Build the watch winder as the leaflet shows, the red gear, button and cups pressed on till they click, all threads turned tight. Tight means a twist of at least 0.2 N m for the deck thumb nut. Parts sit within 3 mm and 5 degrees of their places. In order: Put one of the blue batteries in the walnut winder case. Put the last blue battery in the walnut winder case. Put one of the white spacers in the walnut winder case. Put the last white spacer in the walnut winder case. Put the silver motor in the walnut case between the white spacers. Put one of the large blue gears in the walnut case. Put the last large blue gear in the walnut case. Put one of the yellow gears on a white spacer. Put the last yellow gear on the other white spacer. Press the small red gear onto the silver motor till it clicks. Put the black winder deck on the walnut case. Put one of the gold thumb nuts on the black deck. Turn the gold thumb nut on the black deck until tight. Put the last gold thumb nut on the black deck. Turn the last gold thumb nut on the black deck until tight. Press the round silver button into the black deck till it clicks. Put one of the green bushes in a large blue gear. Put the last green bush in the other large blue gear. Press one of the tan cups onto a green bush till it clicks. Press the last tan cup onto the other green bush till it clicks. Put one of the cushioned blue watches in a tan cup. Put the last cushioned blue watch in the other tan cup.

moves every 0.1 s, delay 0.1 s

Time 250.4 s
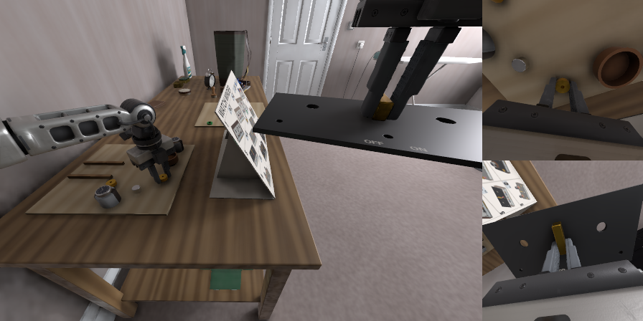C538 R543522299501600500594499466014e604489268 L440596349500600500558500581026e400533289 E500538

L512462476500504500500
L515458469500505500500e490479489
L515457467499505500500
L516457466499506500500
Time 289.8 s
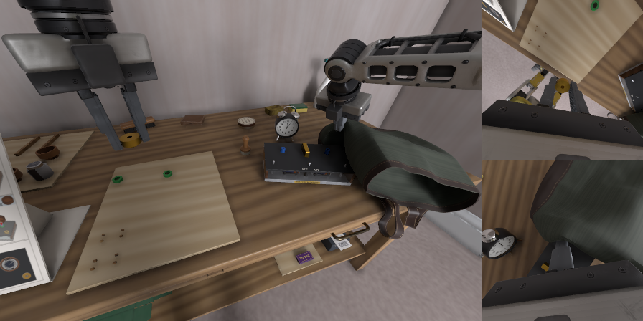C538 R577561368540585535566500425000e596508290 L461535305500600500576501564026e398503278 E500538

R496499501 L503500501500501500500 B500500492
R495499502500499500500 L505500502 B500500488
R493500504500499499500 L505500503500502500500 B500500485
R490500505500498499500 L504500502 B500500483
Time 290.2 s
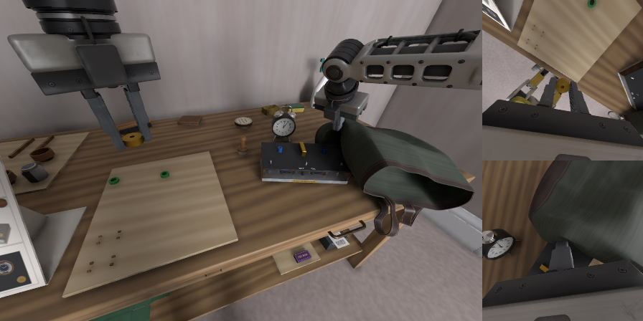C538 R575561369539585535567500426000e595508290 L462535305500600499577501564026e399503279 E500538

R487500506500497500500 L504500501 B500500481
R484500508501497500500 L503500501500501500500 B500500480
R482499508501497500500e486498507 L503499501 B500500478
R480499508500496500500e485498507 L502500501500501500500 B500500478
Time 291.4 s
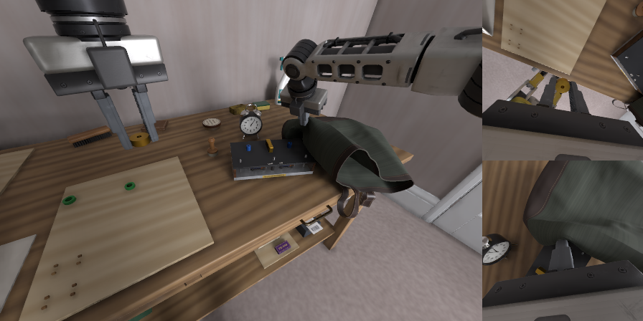C538 R552562378533585541577500437000e577510299 L464535306500600500578501562026e401503280 E500538

R489500503500498500500 L495500498
R491500503500498500500 L495500498500499500500
R492500502 L496500498500499500500
R495500501500499500500
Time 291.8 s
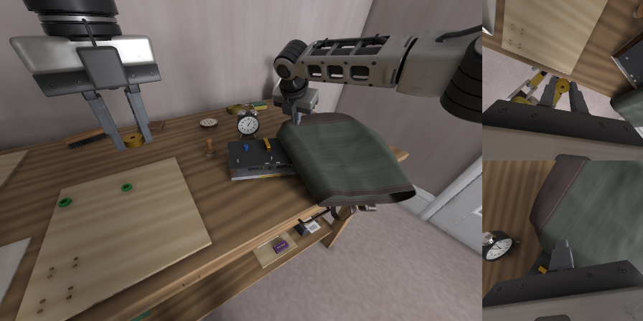C538 R547562380532585542579500439000e574511300 L462535305500600500577501564026e399503279 E500538

hold
hold
hold
hold
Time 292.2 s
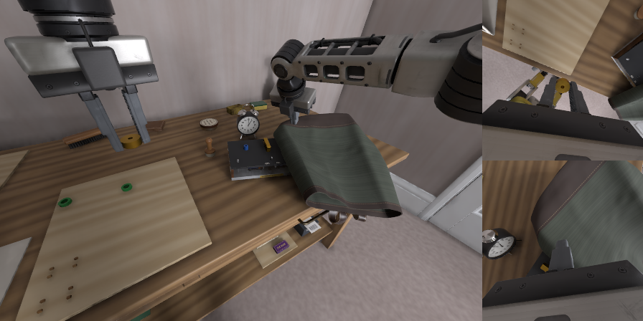C538 R546562380532585542580500440000e573511300 L461535305499600499577501564026e398503279 E500538

R500496500 L502502503500495500500e502494498
R500492499 L505504507500489500500e504490498
R500489499 L509508513500481500500e509492503
R501490497500500500510 L513511517500473500500e512495508
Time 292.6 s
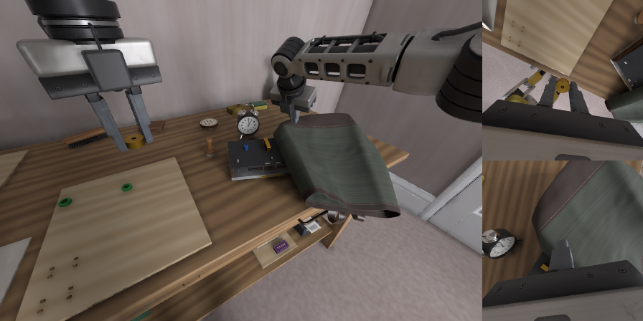C538 R546560380532585542580500440000e573510300 L462536306499600499571501570026e399501278 E500538

R501491489498499501507 L515513520500469500500e515496510
R501491479496498502500 L516514521501467500500
R501491474495497503500 L516514521501467500500
R501490474495497503506 L516513521500467500500
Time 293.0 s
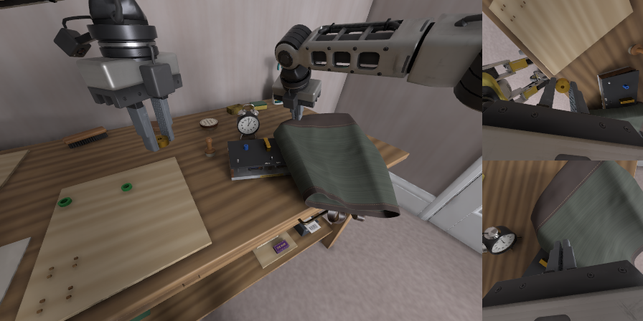C538 R546556375530586540581499441004e576507298 L468541314500600499535501594026e405499282 E500538

R501491473494497503500 L515513522500467500500
R500491473494497503507 L516514522501467500500
R501492473494497503500e516492490 L516514521501467500500e519497510
R501492473495497503503e515491489 L515513521501467500500e520497509
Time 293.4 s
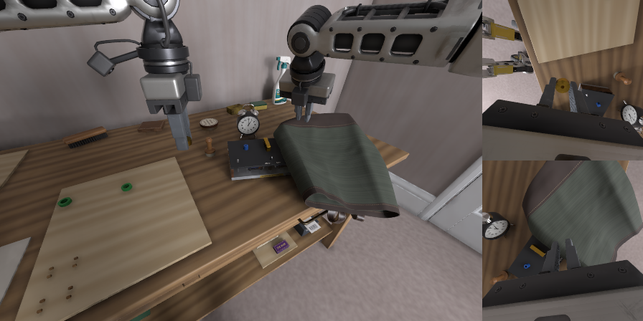C538 R546552363524591535583499445013e584504294 L475547324500600499486501599026e413499288 E500538

R501492472495497503500 L515513521500467500500e521499509
R501491472494497503503 L516514521500467500500
R501491473494497502500 L516513521501467500500
R501491473494497502503 L516513521501467500500
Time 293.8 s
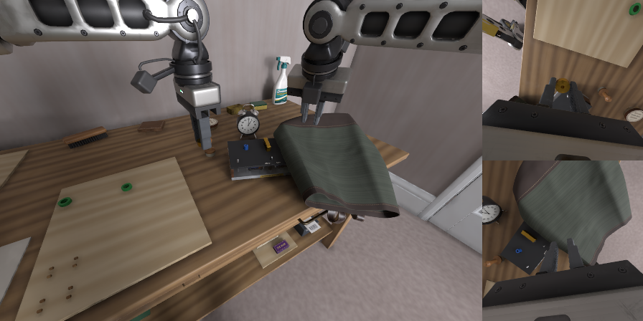C538 R547548352519594529586499449019e591501289 L482553333500600499441501581026e423499292 E500538

R501491472494497503500 L515514522500467500500
R501492472495497503503 L516514522500467500500
R501492473495497503500 L515514521501467500500
R501491473494497503504 L515513521501467500500
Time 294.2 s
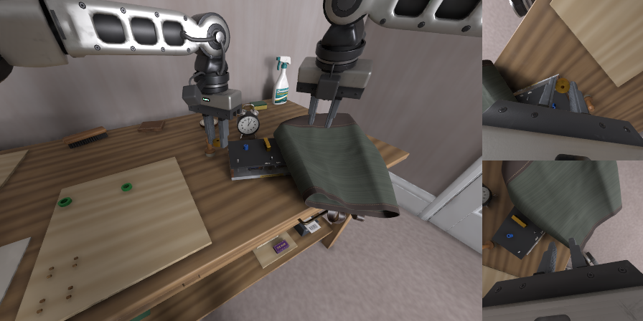C538 R547544340514597522588498453025e597500285 L489559342500600499410501543026e433501297 E500538

R501490472494497503500e510495489 L515513521501467500500
R501491472494497503503 L515513520500467500500
R501491472495497503500 L513513517500467500500
R501492473495497503503 L511515515501469500500
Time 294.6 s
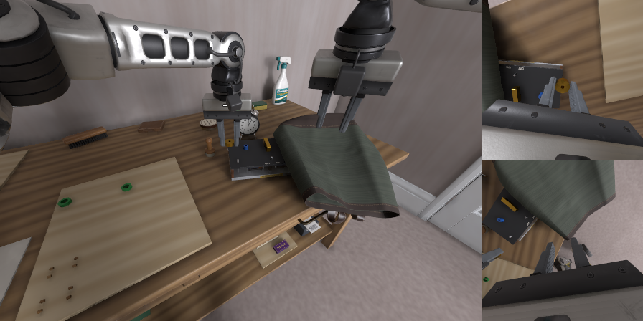C538 R548540328508599515591499458032e602499280 L495565351500600500400500494026e445506300 E500538

R501492473495497502500 L510523513501478500500
R501491473494497502503 L509530512500489500500
R501491474494497503500 L505526508500496500500
R501492475495498503500 L501517503
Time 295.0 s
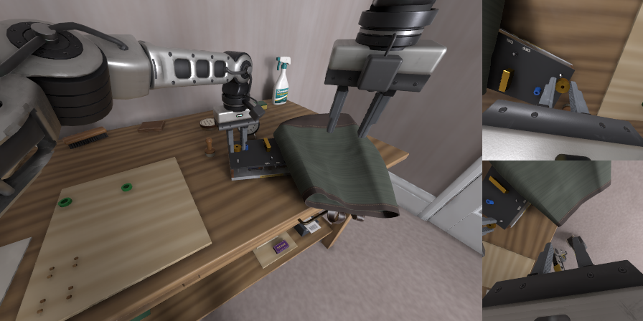C538 R548537316504600508593499462038e606499276 L500575357500600500407500462026e453513302 E500538

R501493480496498502500 L500509500
R501495487 L499505499
R501497490498499501500e502497495 L500503500
R500497490498499501503
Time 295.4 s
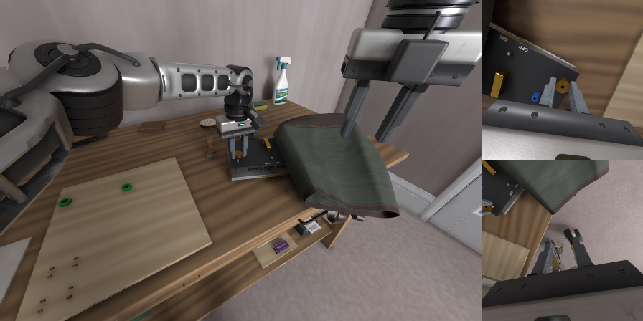C538 R549534307501600502594500465038e609500273 L500580358500600500408500461026e454516303 E500538

hold
L500500500
R500500500
hold
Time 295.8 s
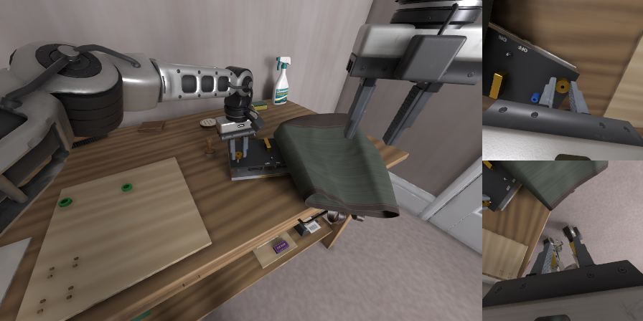C538 R549533305500600500594500466041e609499272 L500581358500600500408500461026e454516303 E500538

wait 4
R499500501
hold
hold
hold
L499502501
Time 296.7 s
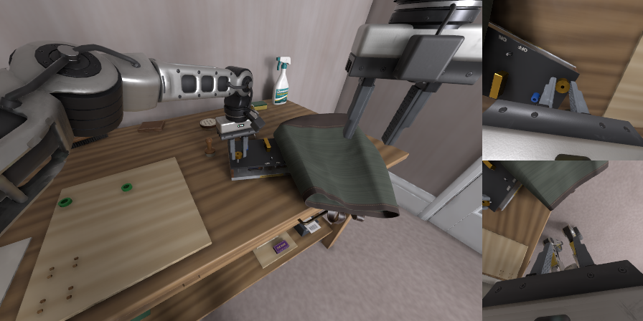C538 R548533305500600501594500466041e609499272 L500581358500600500408500461026e454516303 E500538

L498504501
L499506501
L500506500
L500506500
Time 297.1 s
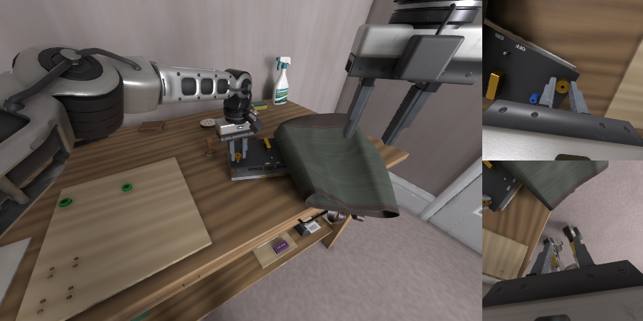C538 R548533305500600501594500466041e609499272 L499583358500600500408501461026e453517303 E500538

L500505500
L499504500
hold
R500499500
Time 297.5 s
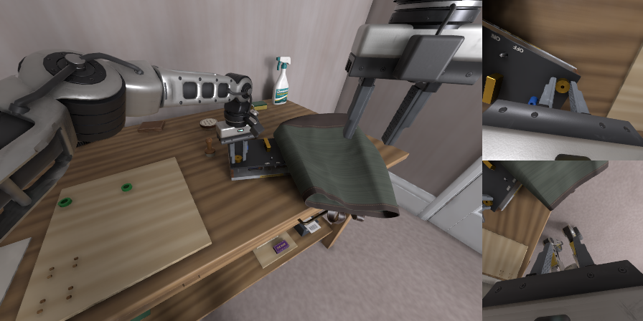C538 R548533305500600501594500466041e609499272 L500584358500600500408500462026e453518303 E500538

hold
L499500500
L499501500
L499502500500504500500
L499503500500524500500
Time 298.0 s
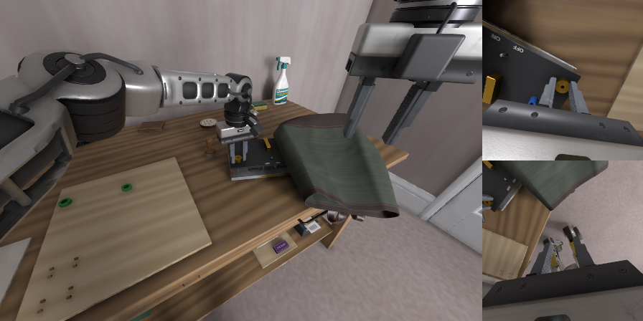C538 R548533305500600501594500466041e609499272 L500584358500600500408500462026e453518303 E500538

L499503500500547500500e499502500
L499503500500559500500
L499503500500561500500
L499503500500561500500
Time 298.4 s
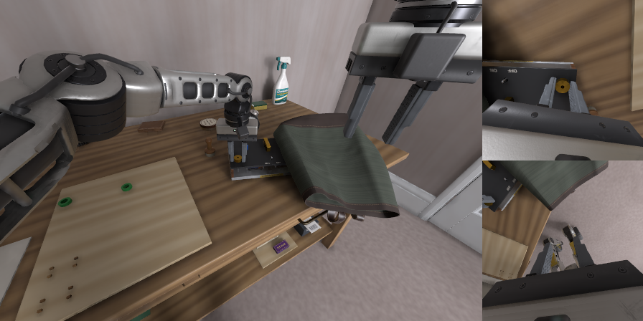C538 R548533305500600501594500466041e609499272 L500584358500600500402500517026e453518304 E500538

L499503500501561500500
L499503500500562500500
L499503500500562500500
L499502500500561500500
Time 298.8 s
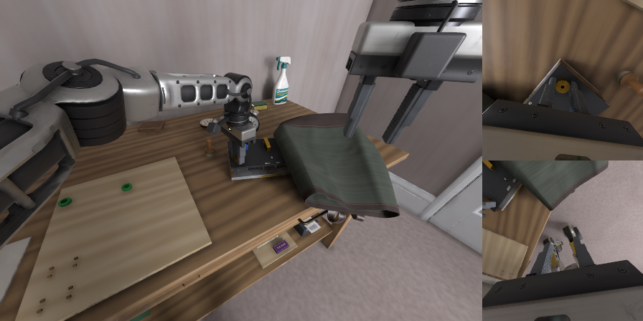C538 R548533305500600501594500466041e609499272 L500584358500600500452500588026e452521304 E500538

L499502500500561500500
L499502500500562500500
L499502500500562500500e499501500
L499502500501561500500
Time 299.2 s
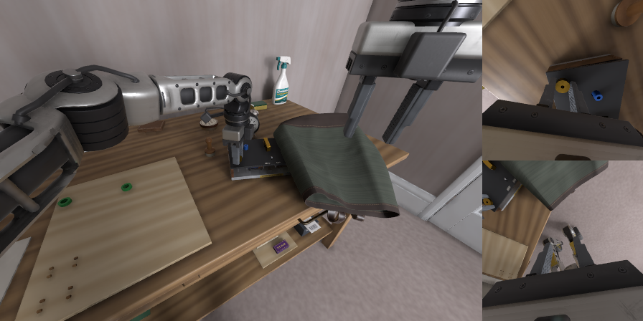C538 R548533305500600501594500466041e609499272 L499584358501600500539500592026e451523305 E500538

L499502500501561500500
L499502500500561500500
L499502500500561500500
R500500500 L499502500500562500500
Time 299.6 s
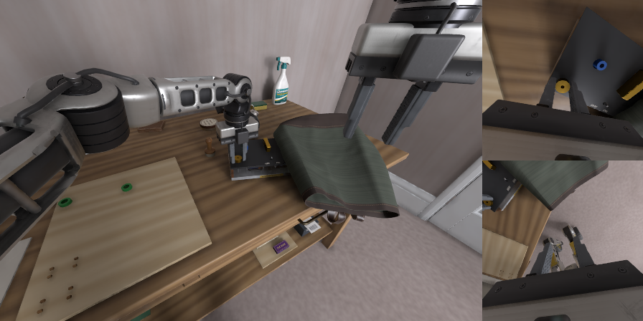C538 R548533305500600501594500466041e609499272 L500585358501600500596499528026e451524305 E500538

L499502500500558500500
L499502500500536500500
L499502500500514500500
hold
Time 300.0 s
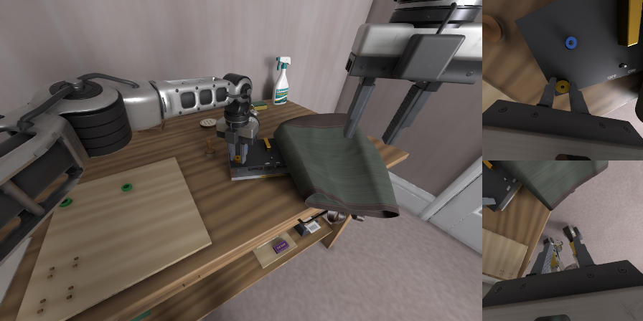C538 R548533305500600501594500466041e609499272 L500585358501600500589499455026e451525305 E500538

hold
L499502500500500500510
L499502500500500500508
hold
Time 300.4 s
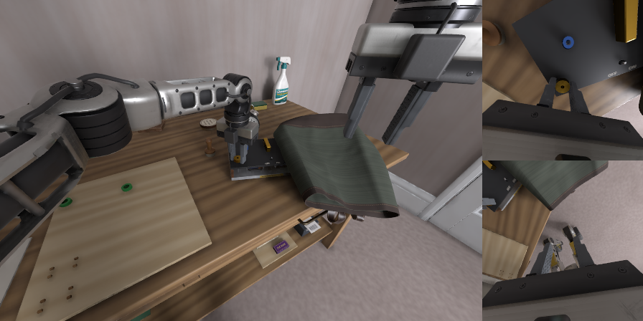C538 R548533305500600501594500466041e609499272 L500585358501600500588500452028e451525305 E500538

hold
L500500500500496500500
L500500500500475500500
L500500500500453500500
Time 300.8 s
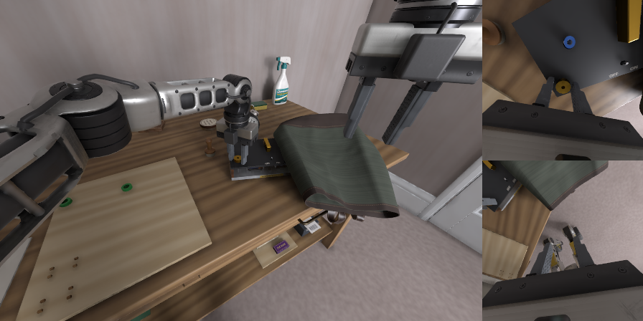C538 R548533305500600501594500466041e609499272 L499585358500600500589500454034e451526305 E500538

L500500500500442500500
L500500500500440500500e502493499
L500500500500439500500
L501499500500439500500
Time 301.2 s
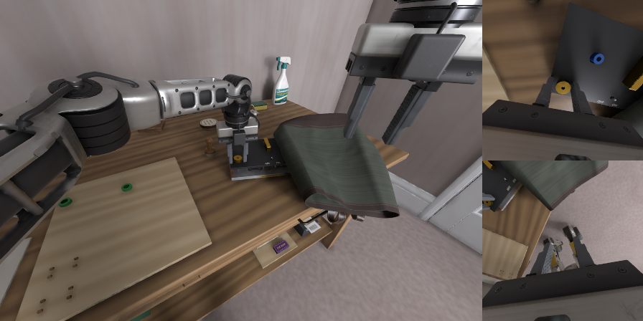C538 R548533305500600501594500466041e609499272 L499585358500600500595500530034e451524305 E500538

L501500499500439500500
L500500500500439500500
L500500500500440499500
L500500500500440499500
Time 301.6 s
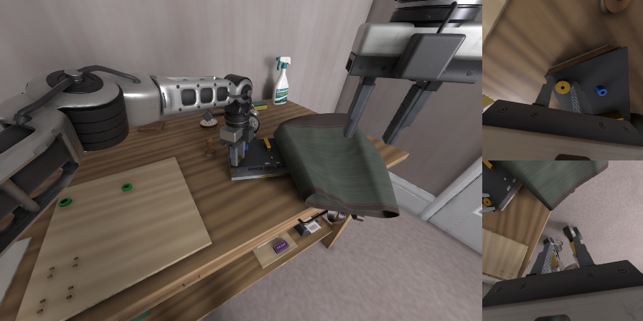C538 R548533305500600501594500466041e609499272 L499585358500600500536500593034e452522304 E500538

L499500500500439500500
L500500500499439500500
L500500500499440500500
L500500500500440500500e503493499
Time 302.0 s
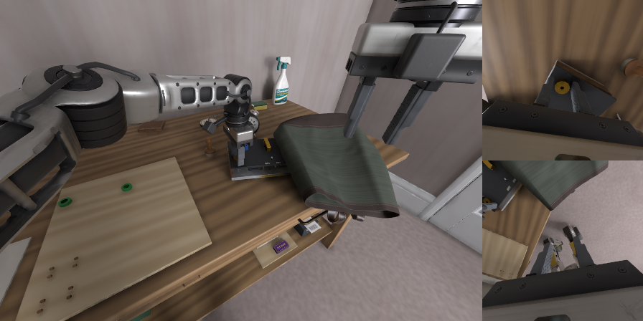C538 R548533305500600501594500466041e609499272 L499585358500600500449500586034e452521304 E500538

L500500500500439500500
L500500500500439500500
L500500500500439500500
L500500500500440500500
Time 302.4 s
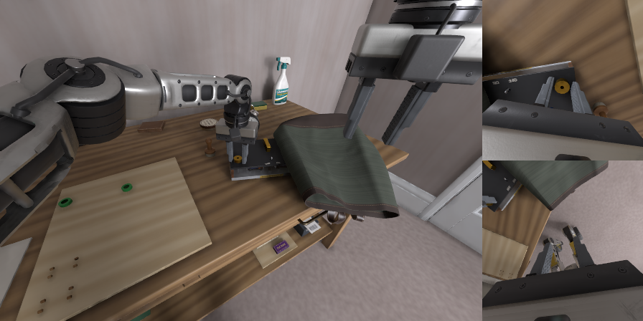C538 R548533305500600501594500466041e609499272 L499585358501600500401501514034e453519304 E500538

L501500500500440500500
L500500500500439500500
L500500500499439500500
L500500500499440500500e505494497
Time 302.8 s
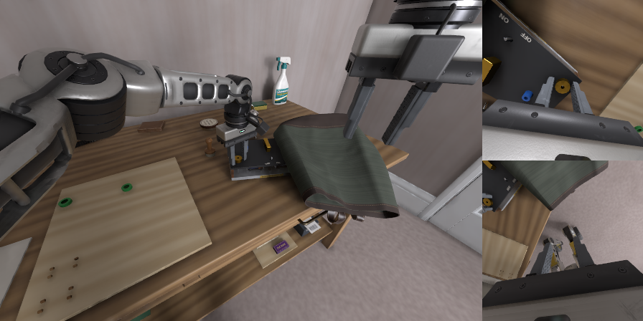C538 R548533305500600501594500466041e609499272 L499585358500600501427501432034e454517303 E500538

L500500500500440500500
L499500500500443500500e500498499
L500500499500464500500
L500499500500487500466
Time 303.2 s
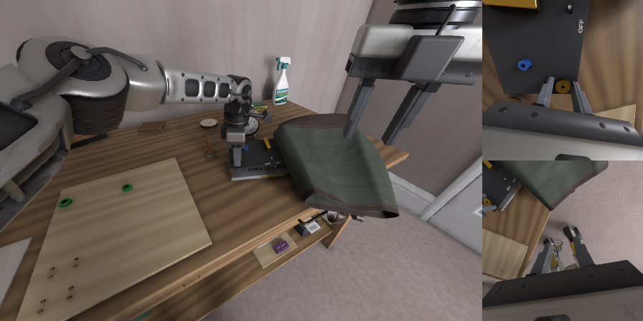C538 R548533305500600501594500466041e609499272 L499585358500600500506500400034e455515303 E500538

hold
hold
hold
L500500500500504500500
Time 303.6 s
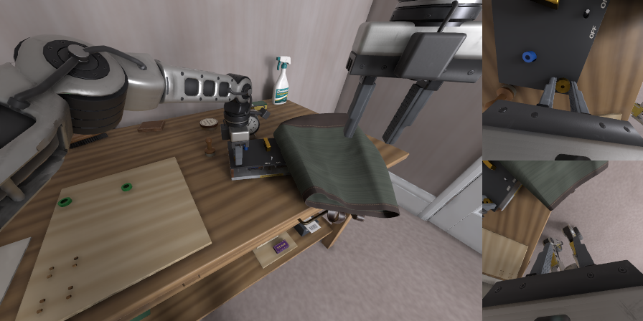C538 R548533305500600501594500466041e609499272 L499585358500600500517500401026e455515303 E500538

L500500500500525500500
L500500500500547500500
L500500500500558500500
L500500500500560500500
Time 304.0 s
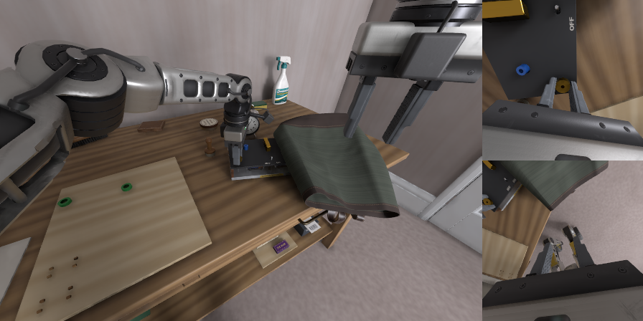C538 R548533305500600501594500466041e609499272 L499585358500600500471500404026e454516303 E500538

L500499500500561500500
L500499500500561500500
L500499499500561500500
L500499499500561500500
